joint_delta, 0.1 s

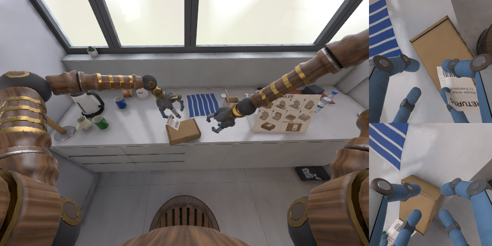R joints 40 123 -142 127 28 -14 -37, 625 -204 179, 36 30 -88, -92 26 -29, 55, tips 0 -37 179, 38 0 179, 0 37 179, -37 0 179. L joints 42 94 -107 104 102 -47 84, 688 53 207, 6 -46 -89, -88 -44 17, 60, tips 0 40 179, 40 0 179, 0 -39 179, -40 0 179. Torso joints 390. Base. Head 0 52. Camera 113 -1 828, 62 0 -79, 0 -100 0

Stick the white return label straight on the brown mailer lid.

R490500505489594504426501t500499500i500500500m500500500r500500500 L497502497502496505520501t500500500i500500500m500500500r500500501 T501 B500500500
